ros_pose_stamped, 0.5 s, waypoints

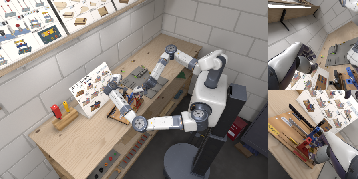R 548 -48 93, -1 0 -100, 100 10 -1, 6, tips 15 32 123, 16 62 124, 6 44 72, -10 40 63, -21 39 57. L 684 -20 265, 10 -57 -82, -14 81 -58, 18, tips 15 -31 124, 21 -64 125, 4 -63 125, -12 -64 122, -27 -66 110. Base. Camera 172 970 1253, 26 -67 -70, -93 -36 -1
right_pose: {position: {x: 0.5479, y: -0.0478, z: 0.0928}, orientation: {x: -0.671, y: -0.741, z: 0.002, w: 0.006}}
right_gripper: {position: 0.0059}
right_thumb: {thumb_x: 0.0146, thumb_y: 0.0316, thumb_z: 0.1233}
right_index: {index_x: 0.0157, index_y: 0.0616, index_z: 0.1243}
right_middle: {middle_x: 0.0064, middle_y: 0.0435, middle_z: 0.0716}
right_ring: {ring_x: -0.0096, ring_y: 0.0400, ring_z: 0.0634}
right_little: {little_x: -0.0213, little_y: 0.0392, little_z: 0.0568}
left_pose: {position: {x: 0.6835, y: -0.0201, z: 0.2646}, orientation: {x: -0.084, y: 0.950, z: -0.301, w: 0.029}}
left_gripper: {position: 0.0179}
left_thumb: {thumb_x: 0.0148, thumb_y: -0.0306, thumb_z: 0.1242}
left_index: {index_x: 0.0208, index_y: -0.0636, index_z: 0.1254}
left_middle: {middle_x: 0.0036, middle_y: -0.0634, middle_z: 0.1251}
left_ring: {ring_x: -0.0122, ring_y: -0.0636, ring_z: 0.1219}
left_little: {little_x: -0.0272, little_y: -0.0658, little_z: 0.1097}
base: {forward: 0.0000, left: 0.0000, turn_left: 0.000}

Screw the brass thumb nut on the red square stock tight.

right_pose: {position: {x: 0.5478, y: -0.0460, z: 0.0927}, orientation: {x: -0.954, y: -0.299, z: 0.000, w: 0.000}}
right_gripper: {position: 0.0000}
right_thumb: {thumb_x: 0.0153, thumb_y: 0.0338, thumb_z: 0.1232}
right_index: {index_x: 0.0156, index_y: 0.0596, index_z: 0.1243}
right_middle: {middle_x: 0.0065, middle_y: 0.0437, middle_z: 0.0698}
right_ring: {ring_x: -0.0096, ring_y: 0.0400, ring_z: 0.0604}
right_little: {little_x: -0.0206, little_y: 0.0385, little_z: 0.0548}
left_pose: {position: {x: 0.6836, y: -0.0197, z: 0.2644}, orientation: {x: -0.084, y: 0.949, z: -0.301, w: 0.029}}
left_gripper: {position: 0.0183}
left_index: {index_x: 0.0208, index_y: -0.0644, index_z: 0.1251}
left_little: {little_x: -0.0272, little_y: -0.0660, little_z: 0.1098}
base: {forward: 0.0000, left: -0.0001, turn_left: 0.000}
